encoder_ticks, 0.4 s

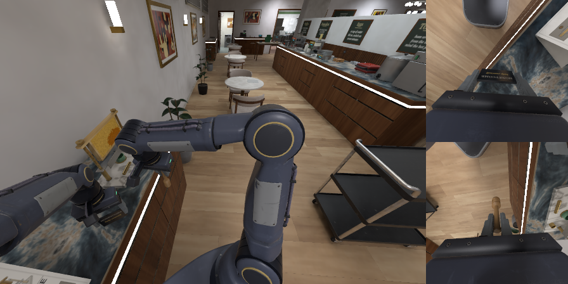R joints -32 22 8 94 -34 78 88, 426 -63 253, 20 -17 -97, 63 78 0, 14. L joints -54 29 -50 105 2 59 6, 422 152 152, 0 0 -100, 0 100 0, 79. Torso joints 583. Base. Camera 44 -44 687, 65 -40 -65, -53 -85 0
1685,2298,2140,3115,1660,2931,3053,14,1436,2375,1482,3237,2068,2714,2121,79,583,0,0,2048

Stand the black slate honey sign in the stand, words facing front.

1684,2298,2141,3115,1660,2931,3053,0,1435,2375,1481,3237,2068,2715,2121,69,583,64,-70,2133
